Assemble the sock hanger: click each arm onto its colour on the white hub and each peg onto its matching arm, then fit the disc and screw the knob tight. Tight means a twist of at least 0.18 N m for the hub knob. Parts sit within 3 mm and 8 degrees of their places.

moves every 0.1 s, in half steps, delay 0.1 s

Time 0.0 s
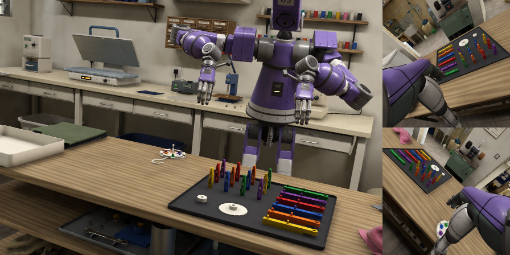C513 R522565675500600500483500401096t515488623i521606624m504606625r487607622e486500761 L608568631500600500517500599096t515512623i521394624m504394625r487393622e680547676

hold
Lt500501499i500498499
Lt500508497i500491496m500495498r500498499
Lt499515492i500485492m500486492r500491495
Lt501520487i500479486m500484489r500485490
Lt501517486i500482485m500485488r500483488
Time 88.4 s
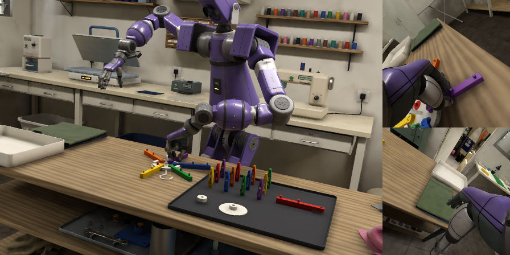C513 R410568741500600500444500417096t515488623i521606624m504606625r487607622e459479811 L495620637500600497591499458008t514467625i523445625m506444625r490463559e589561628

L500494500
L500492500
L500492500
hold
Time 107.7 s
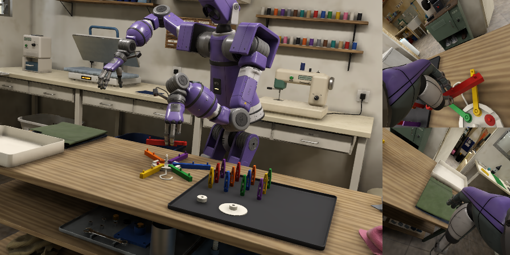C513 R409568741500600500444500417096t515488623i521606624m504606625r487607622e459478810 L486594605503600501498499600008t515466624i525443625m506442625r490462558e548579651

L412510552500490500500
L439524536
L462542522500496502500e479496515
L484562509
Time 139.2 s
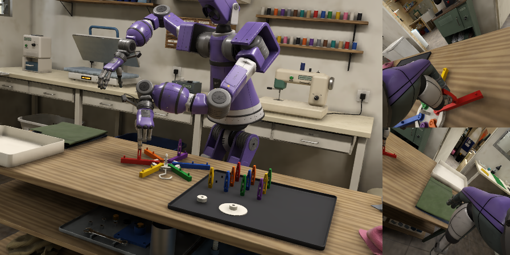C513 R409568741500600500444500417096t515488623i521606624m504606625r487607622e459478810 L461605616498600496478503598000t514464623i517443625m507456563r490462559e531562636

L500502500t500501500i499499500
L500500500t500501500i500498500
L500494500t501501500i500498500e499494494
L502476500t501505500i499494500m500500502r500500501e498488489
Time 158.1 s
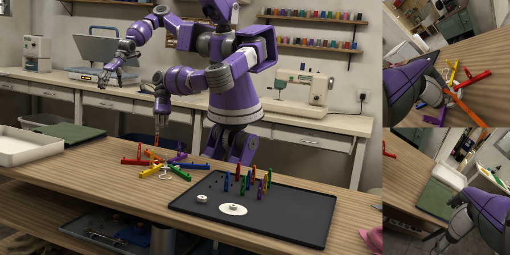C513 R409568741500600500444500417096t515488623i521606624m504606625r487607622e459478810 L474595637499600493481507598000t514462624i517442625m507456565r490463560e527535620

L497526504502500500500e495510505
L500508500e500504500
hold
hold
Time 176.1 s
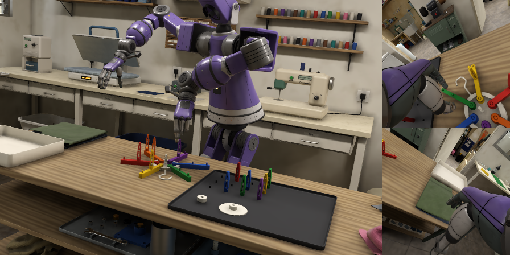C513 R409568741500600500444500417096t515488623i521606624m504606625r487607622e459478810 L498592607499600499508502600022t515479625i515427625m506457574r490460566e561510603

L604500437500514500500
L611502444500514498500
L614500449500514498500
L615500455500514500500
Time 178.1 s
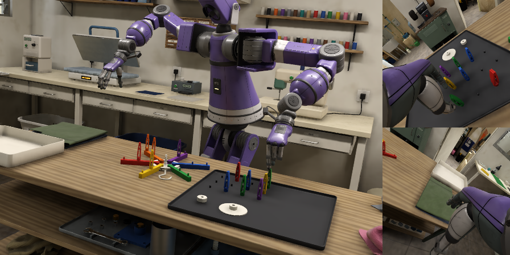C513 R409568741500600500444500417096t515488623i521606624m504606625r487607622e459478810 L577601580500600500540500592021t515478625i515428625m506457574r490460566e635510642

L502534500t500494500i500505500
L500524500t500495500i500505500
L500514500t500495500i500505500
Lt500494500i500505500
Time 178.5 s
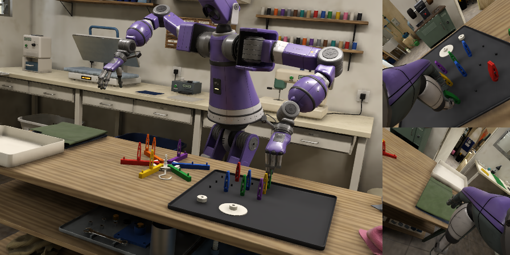C513 R409568741500600500444500417096t515488623i521606624m504606625r487607622e459478810 L577608580500600500540500592009t515470625i515434626m506457574r490460566e633514639

Lt500494500i500505500
Lt500494500i500506500
L500500500t500494500i501506500
Lt501488496i502512496m500500499r500500499
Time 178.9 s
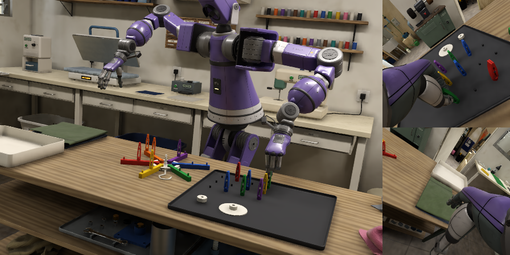C513 R409568741500600500444500417096t515488623i521606624m504606625r487607622e459478810 L577609580501600500540500592001t515464625i515439626m506456574r490460566e633514639

Lt502476489i504522490m500500497r500500497
Lt504467482i506531483
Lt504468483i506530484m500500497r500500497
L500494500t504468484i506531484m500500497r500500497
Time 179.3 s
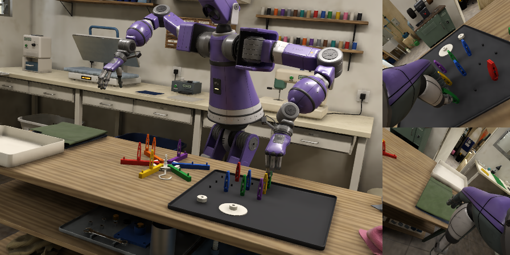C513 R409568741500600500444500417096t515488623i521606624m504606625r487607622e459478810 L577609580501600500540500592000t515462624i516442625m506456572r490460564e633514639

L500484500m500500497r500500497
L500476500t505468485m500500497r500500497e508492512
L500474500
L500482500m500500497r500499497
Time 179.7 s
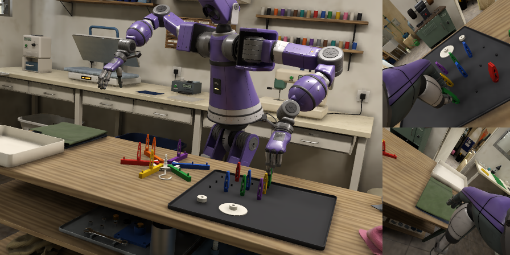C513 R409568741500600500444500417096t515488623i521606624m504606625r487607622e459478810 L577606580500600500540500592000t514462624i516442625m506456568r490460560e634513640

hold
Lt506468484m500500497r500499498
hold
Lm500500498r500503501
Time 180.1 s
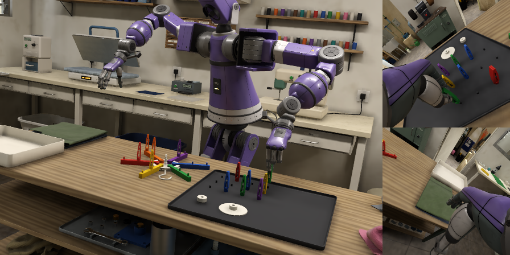C513 R409568741500600500444500417096t515488623i521606624m504606625r487607622e459478810 L577604580501600500540500592000t514462624i516442625m506456565r490459557e634512641

hold
hold
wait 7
L494480501500498500500
L484456499500496500500
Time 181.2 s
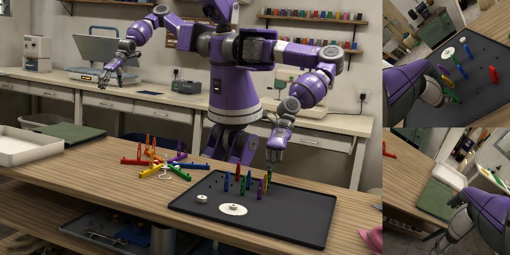C513 R409568741500600500444500417096t515488623i521606624m504606625r487607622e459478810 L577603580501600500540500592000t515462624i516442625m506456563r490462558e634512641

L462442499500492500500
L435440501498488500500
L408450502498484502500
L393462506498480502500
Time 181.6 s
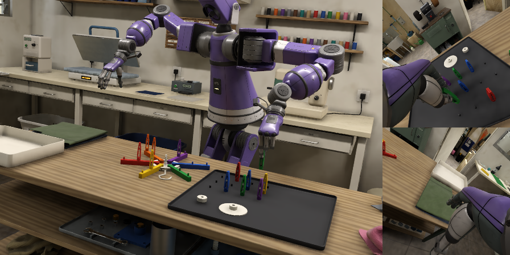C513 R409568741500600500444500417096t515488623i521606624m504606625r487607622e459478810 L566591580500600499533501594000t515462624i516442625m506456563r490462558e634510640

L388478511498478500500
L384490514498476500500
L383498520498476500500
L388500523496476499500
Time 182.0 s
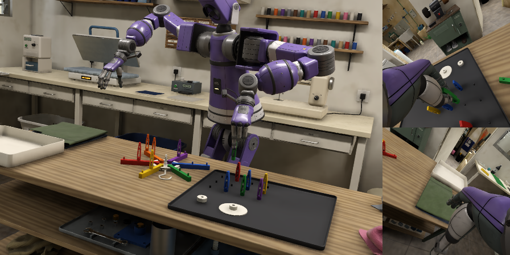C513 R409568741500600500444500417096t515488623i521606624m504606625r487607622e459478810 L542587583500600498517502599000t515462624i516442625m506456563r490462558e619512623

L387500529496476501500
L389500534498476502500e352496440
L392506538498476500500e347500455
L396516539498478500500e351508472
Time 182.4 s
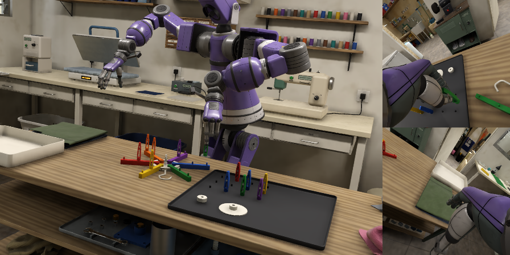C513 R409568741500600500444500417096t515488623i521606624m504606625r487607622e459478810 L518587589500600495499505600000t515462624i516442625m506456563r490462558e591511607

L412536538498482500500e374520488
L432550531498486500500e394530500
L462554518500492500500e436530505
L486552508500496500500e469528505
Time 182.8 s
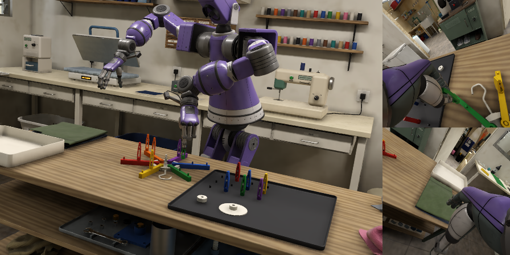C513 R409568741500600500444500417096t515488623i521606624m504606625r487607622e459478810 L501596596502600494486506599000t515462624i516442625m506456563r490462558e563515603

L498530502e489514504
hold
hold
hold
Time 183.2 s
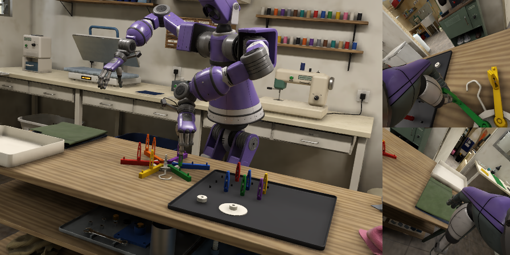C513 R409568741500600500444500417096t515488623i521606624m504606625r487607622e459478810 L500601597501600494485506599000t515462624i516442625m506456563r490462558e558519604

L502504500500504502500
L502510502498504502500
L502512502498504500500
L498510500
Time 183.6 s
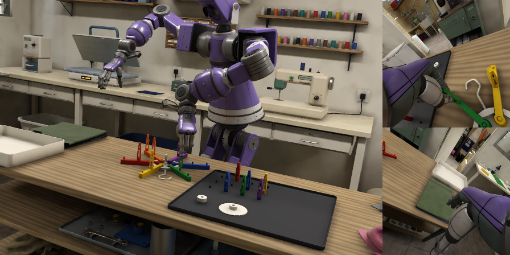C513 R409568741500600500444500417096t515488623i521606624m504606625r487607622e459478810 L500603597501600493487507599000t515462624i516442625m506456563r490462558e559519604

L498508500500500500500
L500508500
L502508500
hold
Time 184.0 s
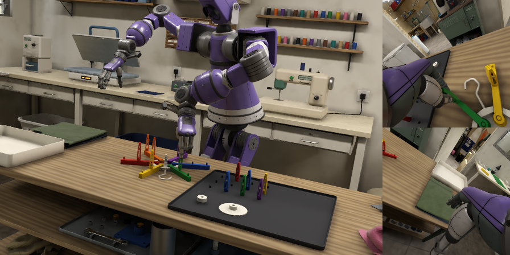C513 R409568741500600500444500417096t515488623i521606624m504606625r487607622e459478810 L500604597501600493487507599000t515462624i516442625m506456563r490462558e558520604

hold
L500502500
hold
L500508500
L500516500
L500518500
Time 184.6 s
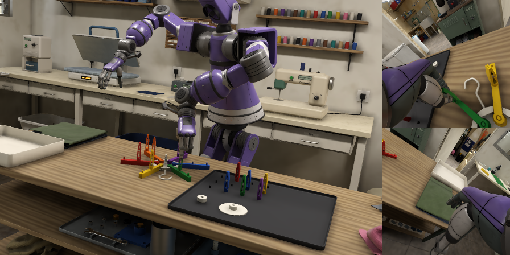C513 R409568741500600500444500417096t515488623i521606624m504606625r487607622e459478810 L500605597501600493487507599000t515462624i516442625m506456563r490462558e558521604

L502518500
L502514500
L502514500
hold
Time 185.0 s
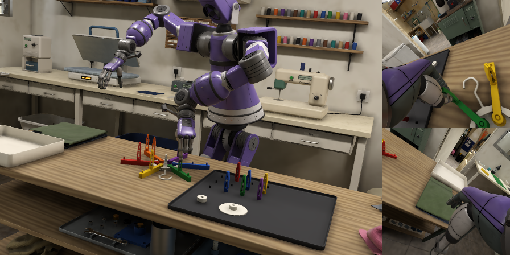C513 R409568741500600500444500417096t515488623i521606624m504606625r487607622e459478810 L500606597501600492487508599000t514461624i516441625m506456563r490462558e558522605

hold
L504508501
L504500501
L502494498
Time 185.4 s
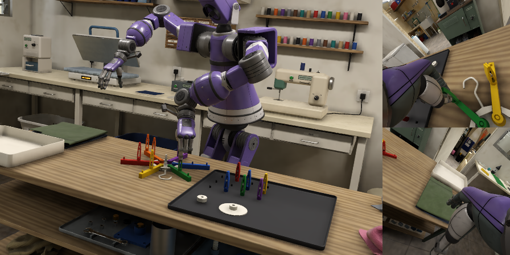C513 R409568741500600500444500417096t515488623i521606624m504606625r487607622e459478810 L500606597501600492487508599000t514461624i516441625m506456563r490462558e558522605

L500490498
L500490500
hold
hold
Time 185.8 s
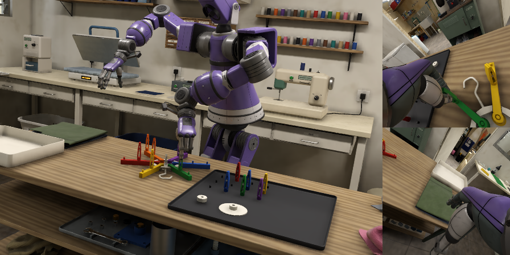C513 R409568741500600500444500417096t515488623i521606624m504606625r487607622e459478810 L500605597501600493487507599000t515462624i516442625m506456563r490462558e558521604

hold
L500504500t503483494i503517494
L500510500t500499500i500501500
Lt500501500i499499500
Lt499501500i499499500
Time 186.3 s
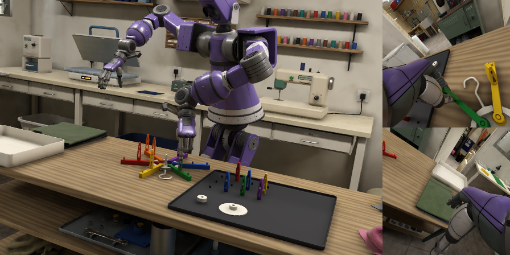C513 R409568741500600500444500417096t515488623i521606624m504606625r487607622e459478810 L500606597501600493487507599000t515463625i518441626m506456563r490462558e558522604

L500500500t500502499i500499499
L500494500t500502499i500498499
L500476500t501510499i499492499m500500503r500499503e503484496
L502460500t501514500i499487500m500501504r500499505e509474493
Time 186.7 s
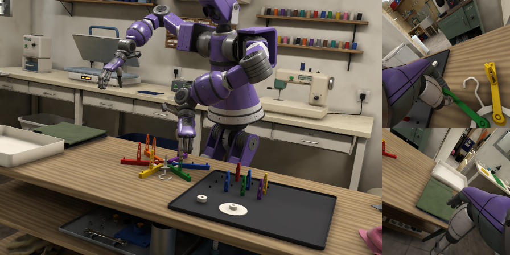C513 R409568741500600500444500417096t515488623i521606624m504606625r487607622e459478810 L500605597501600493487507599003t514465624i517438625m506456563r490462558e558522604

L507452495500502500500i499491500m500500506r500499505e521472494
L518450487502504500500i499497500m500500506r500499504
L537460472502510500500m500500506r500499503
L558476455502518498500
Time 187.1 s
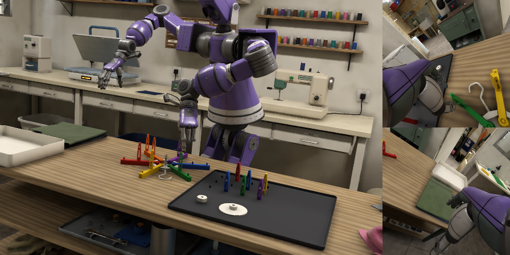C513 R409568741500600500444500417096t515488623i521606624m504606625r487607622e459478810 L502595596500600493489507599021t515478624i515427625m506456570r490461564e563516603

L575490444502524498500
L584496437504524501500m500500501
L586500436504524501500
L586500436502526500500
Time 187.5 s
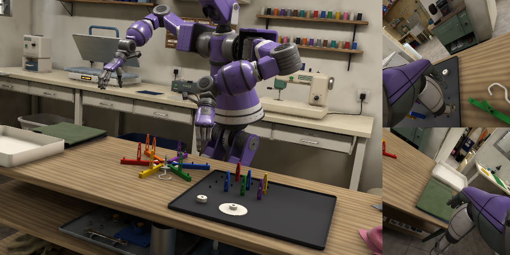C513 R409568741500600500444500417096t515488623i521606624m504606625r487607622e459478810 L517592584500600496504504600022t515479624i515428625m506457573r490460566e586513605

L586500436502526500500
L587500434504526501500
L584500437504524499500
L582502439502524498500
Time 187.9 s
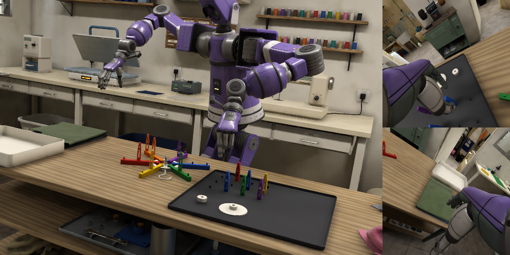C513 R409568741500600500444500417096t515488623i521606624m504606625r487607622e459478810 L535592571499600498523502597022t515479624i515428625m507457574r490460566e608512614

L568512449502520500500
L553524461500516500500
L530534477500510498500
L512538492
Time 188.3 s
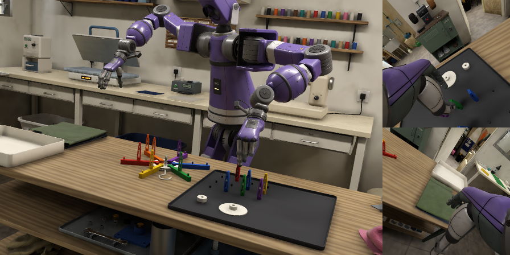C513 R409568741500600500444500417096t515488623i521606624m504606625r487607622e459478810 L550595560500600500538500593022t515479624i515428625m507457574r490460566e616512620

L502528498
hold
L502500500500500500500
hold
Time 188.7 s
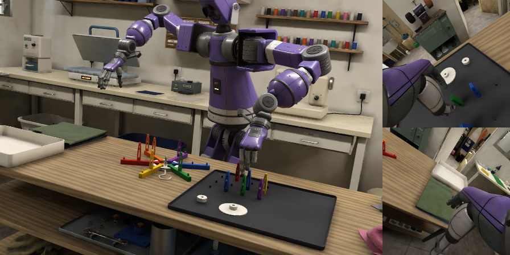C513 R409568741500600500444500417096t515488623i521606624m504606625r487607622e459478810 L552600558500600500539500592022t515479624i515428625m507457574r490460566e614512618

L500500500
L498504500t500498500i500502500
L498516500t500496500i500504500
L500530500500500502500i500504500
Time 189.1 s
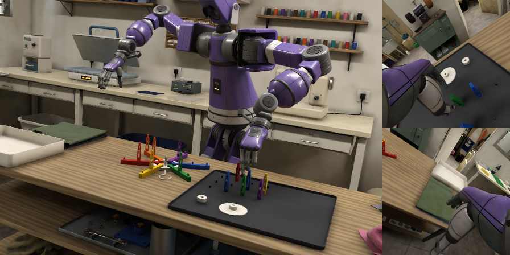C513 R409568741500600500444500417096t515488623i521606624m504606625r487607622e459478810 L552600558500600500539500592021t515479624i515428625m507457574r490460566e614512618

L500536500t500496500i500504500
L500532500i500504500
L500524500t500497500i500505500
L500514500t499497500i500505500
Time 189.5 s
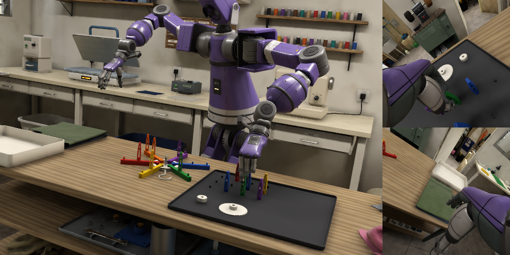C513 R409568741500600500444500417096t515488623i521606624m504606625r487607622e459478810 L552607558499600500539500592014t515474624i515433625m507457574r490460566e610513616

L500506500t499497500i500505500
Lt500497500i501505500
Lt500497500i500505500
Lt500497500i500505500
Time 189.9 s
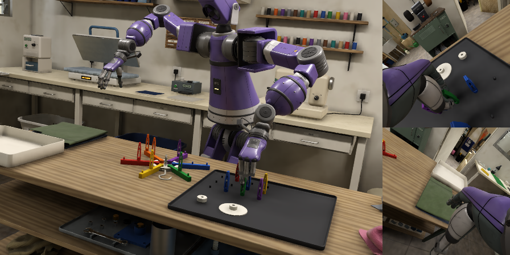C513 R409568741500600500444500417096t515488623i521606624m504606625r487607622e459478810 L552609558499600500539500592008t515471624i516439625m507457574r490460566e609514615

Lt500497500i500505500
Lt500496500i501505500
Lt500496499i501506498
Lt502484495i503517493m500500498r500500498
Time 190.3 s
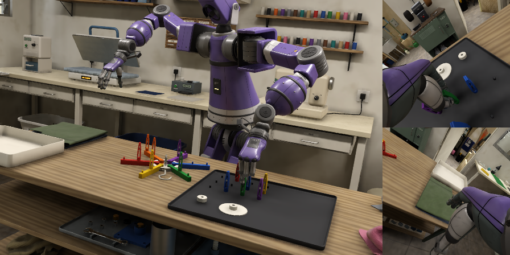C513 R409568741500600500444500417096t515488623i521606624m504606625r487607622e459478810 L552609558499600500539500592003t515468624i516444626m507457574r490460566e609514615

Lt503473489i505527486m500500497r500500497
Lt504469486i506529484m500500497r500500497
L500494500t504469486i506530484m500500497r500500497
L500486500m500500497r500500497
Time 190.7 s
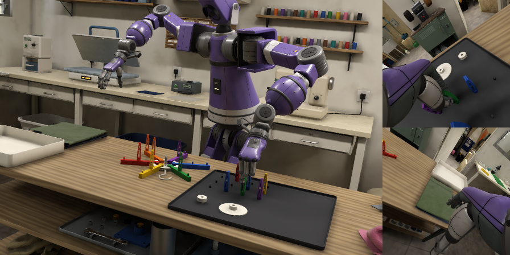C513 R409568741500600500444500417096t515488623i521606624m504606625r487607622e459478810 L552609558499600500539500592000t515466624i517446625m507457571r490460563e609514616

L500476500m500500497
L500472500i506530483m500500497r500499497
L500482502
L500494500m500500497r500499497
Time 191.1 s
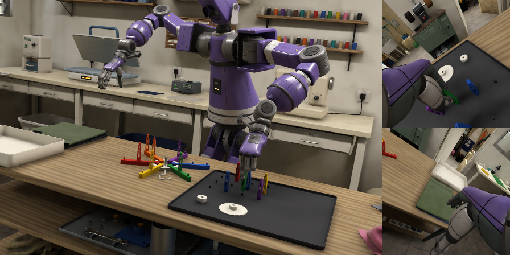C513 R409568741500600500444500417096t515488623i521606624m504606625r487607622e459478810 L552605558499600500539500592000t514466624i516445625m507457567r490459560e612513617

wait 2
Lm500499498r500503501
hold
Lr500503502
hold
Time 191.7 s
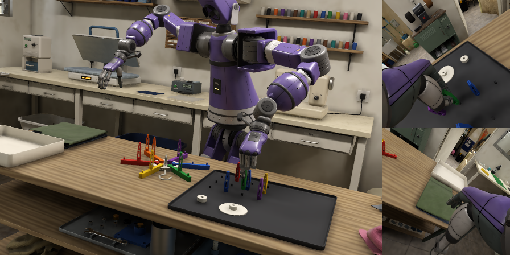C513 R409568741500600500444500417096t515488623i521606624m504606625r487607622e459478810 L552604558499600500539500592000t514466624i516446625m507456563r490462558e612513617

hold
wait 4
L500476500
L500452500
L498438502
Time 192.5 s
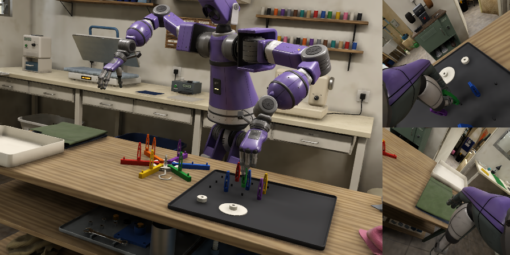C513 R409568741500600500444500417096t515488623i521606624m504606625r487607622e459478810 L552600558499600500539500592000t514466624i516446625m507456563r490462559e613513618

L493438505500498500500
L473448516500490500500
L450464530500482500500
L426484542498474500500
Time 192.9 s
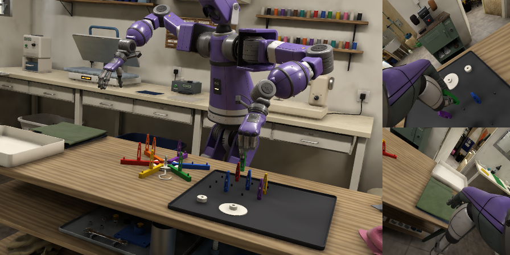C513 R410568741500600500444500417096t515488623i521606624m504606625r487607622e459478810 L548588561499600500535501594000t514466624i516446625m507456563r490462559e617511621

L412494550498470500500
L407500555498468502500
L403502556498466502500e403504449
L405508557498466500500e387502450
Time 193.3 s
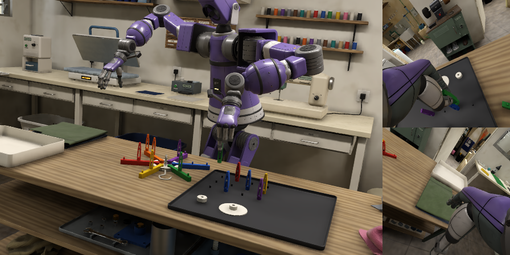C513 R409568741500600500444500417096t515488623i521606624m504606625r487607622e459478810 L529587572499600498513502599000t514466624i516446625m507456563r490462559e605512613

L405514555498468500500
L421536545498474500500
L437550538498478500500
L463558524500486500500
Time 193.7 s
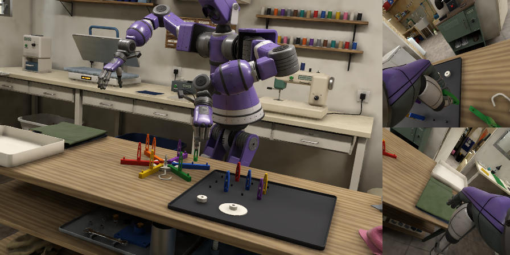C513 R409568741500600500444500417096t515488623i521606624m504606625r487607622e459478810 L511592582499600496491504600000t514466624i516446625m507456563r490462559e581514604

L484552509
L498530502
L500510500
hold
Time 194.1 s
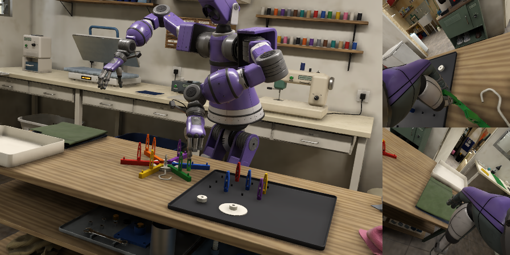C513 R409568741500600500444500417096t515488623i521606624m504606625r487607622e459478810 L507601584499600496487504599000t514466624i516446625m507456563r490462559e571520604

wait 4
L502500500
hold
hold
hold
L500504500498498500500
L498510500
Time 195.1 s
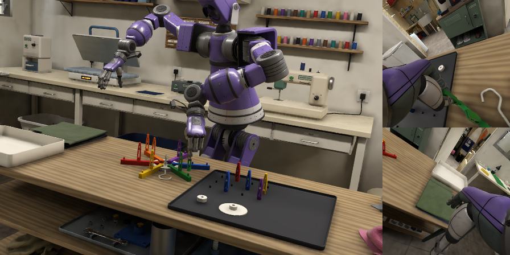C513 R409568741500600500444500417096t515488623i521606624m504606625r487607622e459478810 L508601584499600496487504599000t514466624i516446625m507456563r490462559e572520604

L498512500
L500510500
L500508500e494496499
L500508500
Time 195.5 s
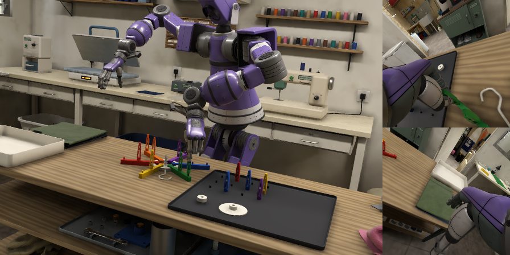C513 R409568741500600500444500417096t515488623i521606624m504606625r487607622e459478810 L508603584500600495486505599000t514466624i516446625m507456563r490462559e571521604

hold
L500504500
hold
hold
L500510500
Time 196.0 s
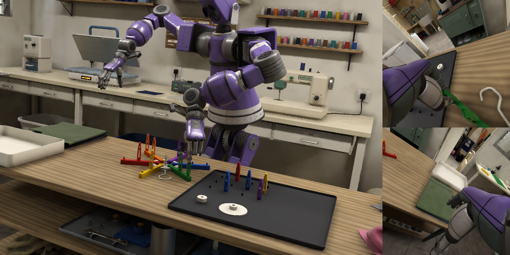C513 R409568741500600500444500417096t515488623i521606624m504606625r487607622e459478810 L508604584500600495486505599000t514466624i516446625m507456563r490462559e570520604

L500516500
L500518500
L502518500
L502514500
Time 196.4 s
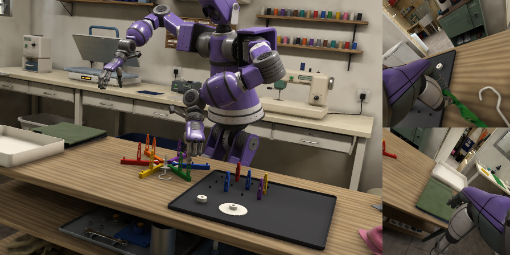C513 R409568741500600500444500417096t515488623i521606624m504606625r487607622e459478810 L507606584499600495486505599000t514466623i516446625m507456563r490462559e569521604

L502512500
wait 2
L502506500
L502500500
L502494500
